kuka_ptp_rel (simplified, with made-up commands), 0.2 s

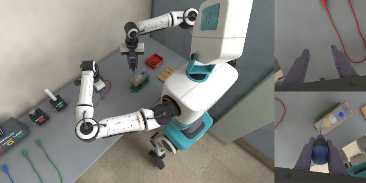R joints 125 -9 -106 66 -48 86 106, 418 109 262, -2 2 -100, -61 -79 0, 29. L joints 112 69 -101 105 -80 97 -51, 424 365 184, 0 0 -100, 100 6 0, 54. Torso joints 383. Base. Camera -110 484 1006, 42 -32 -85, -63 -78 -2

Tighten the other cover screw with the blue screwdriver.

R: PTP_REL {A1 -2.66, A2 0.22, A3 3.62, A4 -0.83, A5 -3.89, A6 2.94, A7 -23.02}
R: GRIP(0.0)
L: PTP_REL {A1 0.04, A2 -0.04, A3 0.01, A4 0.09, A5 0.01, A6 0.03, A7 0.12}
